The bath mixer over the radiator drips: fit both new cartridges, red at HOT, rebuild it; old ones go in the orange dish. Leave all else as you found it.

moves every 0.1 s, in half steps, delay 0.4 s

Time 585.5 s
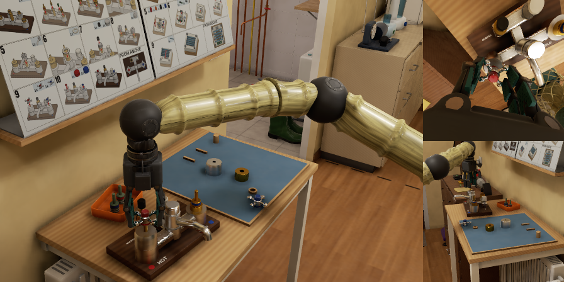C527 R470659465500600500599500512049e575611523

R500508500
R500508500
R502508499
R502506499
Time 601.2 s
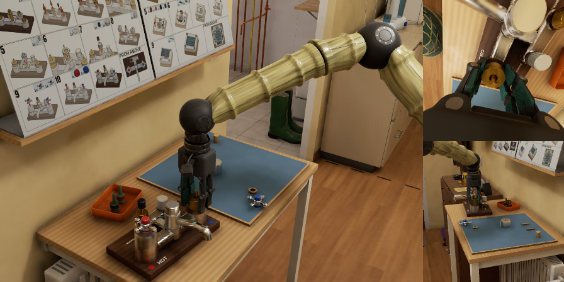C527 R498672501501600500417500555038e606580539

R500498500501452502500
R501498502500426500500
R500500500500406500500
R500500500500398500500
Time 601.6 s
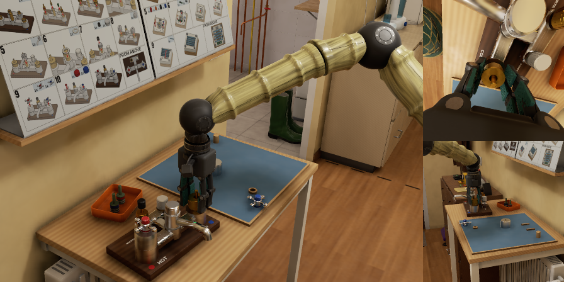C527 R498672500500600500415500553049e606579539

R501500497500396500500
R502498499500396500500
R500500500500396500500
R500500500500396500500
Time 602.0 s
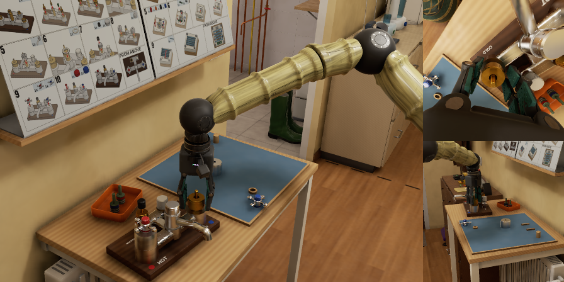C527 R498672501500600500400500495050e606585544

R499502498500396500500
R499500498500396500500
R500500500500398500500
R500500500500398500500
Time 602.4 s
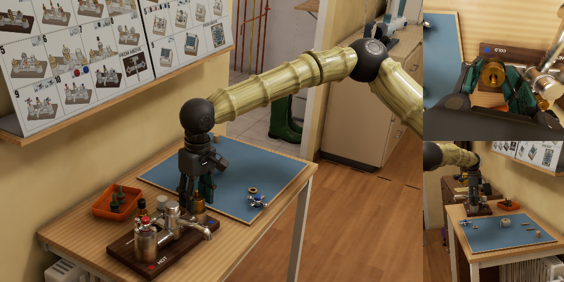C527 R498672501500600500433500425050e605593551

R502500499500396500500
R500500500500396500500
R499500498500396500500
R499500498500396500500
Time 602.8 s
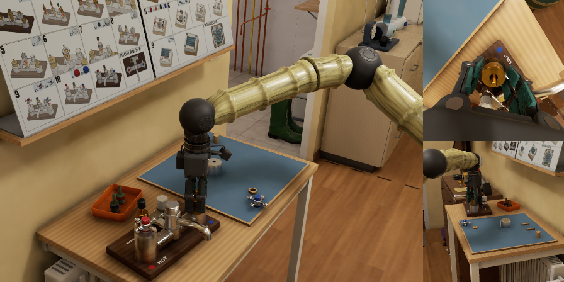C527 R498672501500600500506500400050e604599555

R501500497500396500500
R502500499500396500500e497528512
R500500500500396500500
R500500500500398500500
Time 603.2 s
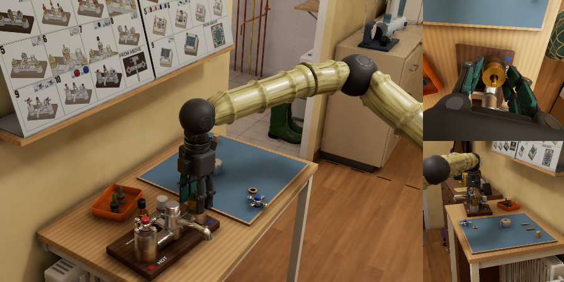C527 R498672501500600500575500434050e603605558

R501500497500396500500
R501498497501396502500
R500500500500396500500
R500500500500396500500
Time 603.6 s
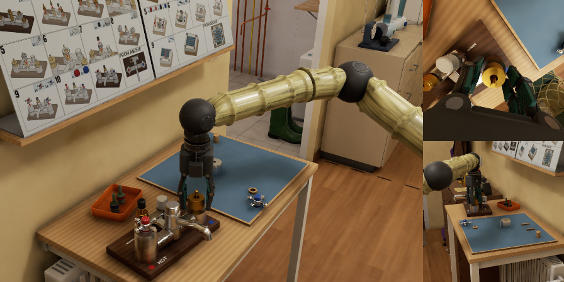C527 R498672501500600500600500507050e602611560

R499500498500396500500
R502500499502396499500e494524505
R500500500500404500500
R500500500500440500500
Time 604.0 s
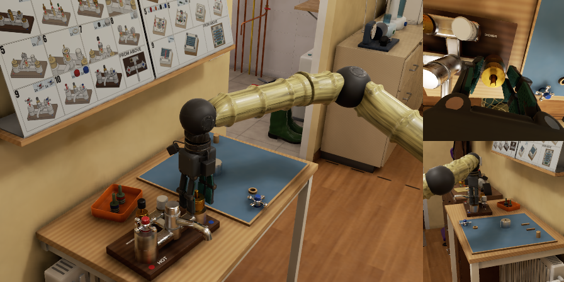C527 R498672501500600500565500576050e602616562

R500500500
hold
R499498498500500500500
hold
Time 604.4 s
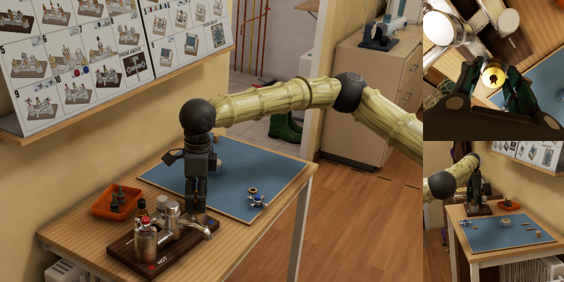C527 R498672501500600500498500600050e601620563

hold
R502500499500524500478
R502502499500550500500
R502500499500576500500
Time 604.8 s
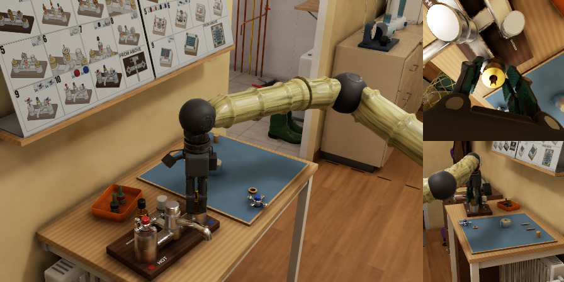C527 R498672501500600500494500600050e600621563

R500500500500594500500
R499500498500602500500
R499500498500602500500
R499500498500604500500
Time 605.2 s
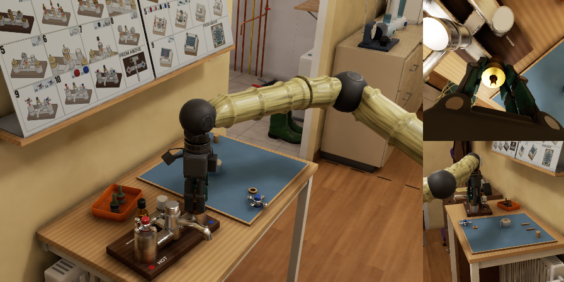C527 R498672501500600500519500598038e601620563

R500500500500606500500
R500500500500604500500e502486495
R500500500500604500500
R499500498500604500500
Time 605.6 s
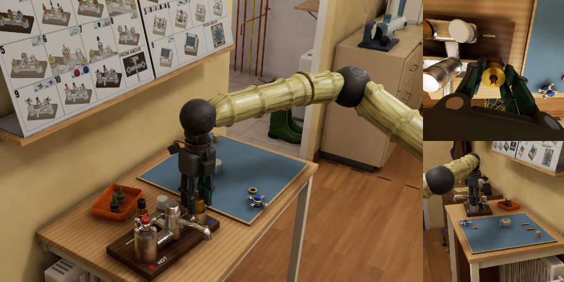C527 R498672501500600500582500557038e602615562

R499500498500604500500
R499500498500604500500
R499500498500604500500
R500500500500604500500
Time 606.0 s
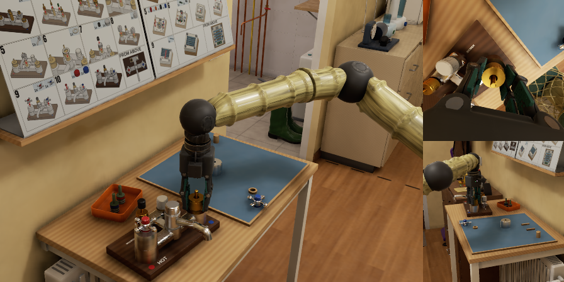C527 R498672501500600500598500481038e602611560

R500500500498604501500
R499500498500604500500
R499500498500604500500
R499500498498604501500
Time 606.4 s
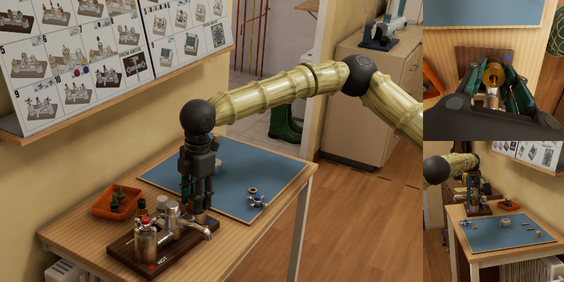C527 R498672501500600500556500417038e603606558

R499500498498604501500
R499500498498604501500
R499500498498604501500
R499500498498604501500
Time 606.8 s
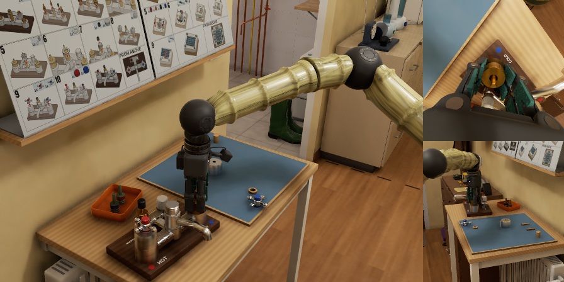C527 R498672501500600500480500402038e604599555

R499500498498604501500
R499500498500604500500
R499500498501604502500e505470476
R499500498501604502500
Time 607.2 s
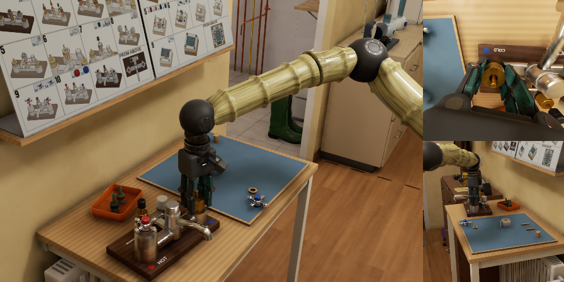C527 R498673501501600500416501446038e605593550

R499500498501596502500
R499500498501560502500
R499500498501520502500
hold
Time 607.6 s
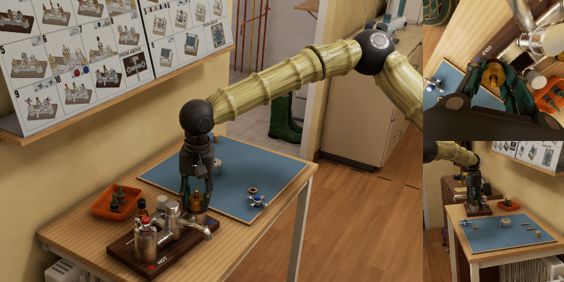C527 R498673501501600500402501522038e606586545

hold
R499498498501476502512
R499498498501450502500
R499498498501424502500
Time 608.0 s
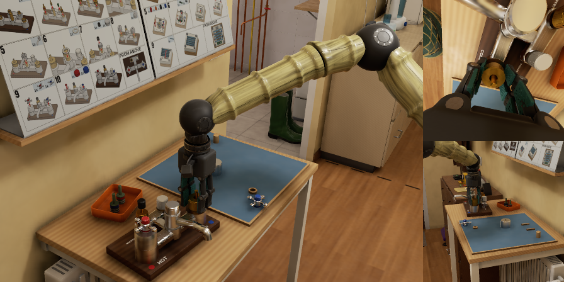C527 R498673501501600500417500556038e606581540

R500498500500404500500
R501500502500396500500
R501502502500396500500
R502500499500398500500
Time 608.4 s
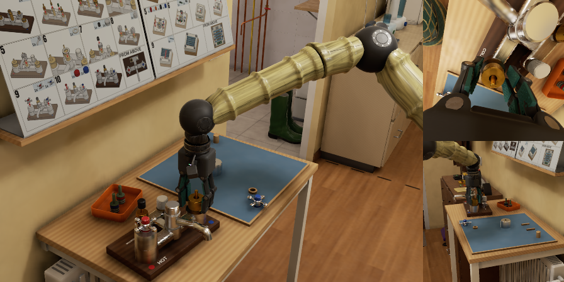C527 R498672500500600500406500533050e606583542

R499500498500398500500
R499500498500396500500
R500500500500396500500
R502500499501398502500
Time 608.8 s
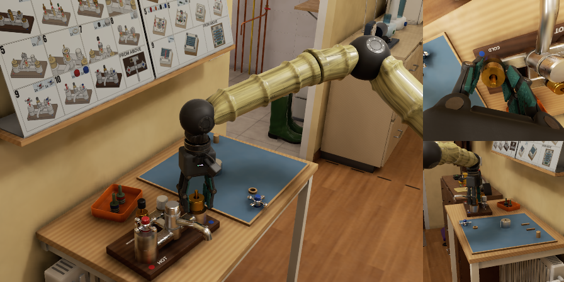C527 R498672501500600500410500457050e605590549

R502500499501396502500
R500500500500396500500
R500500500502396499500
R499500498500396500500
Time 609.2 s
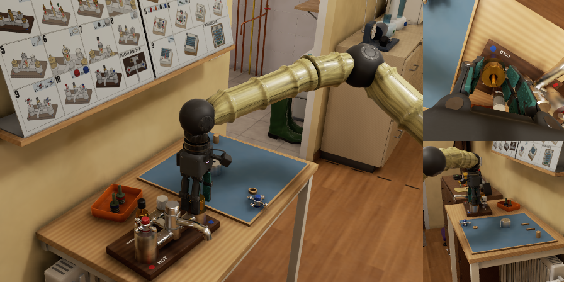C527 R498672501500600500467500406050e604598554

R499500498500396500500
R500500500500396500500
R500500500500396500500
R502500499502398499500
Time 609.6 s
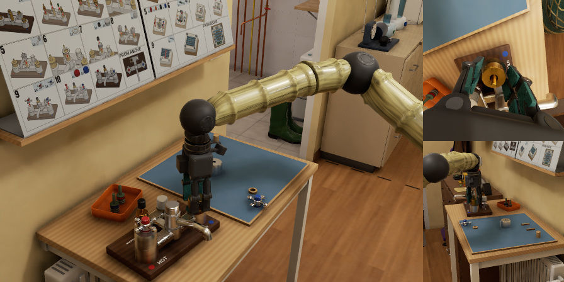C527 R498672501500600500544500410050e604604557

R501500497502398499500
R501500497500396500500
R500500500500396500500
R500500500500396500500e495528509
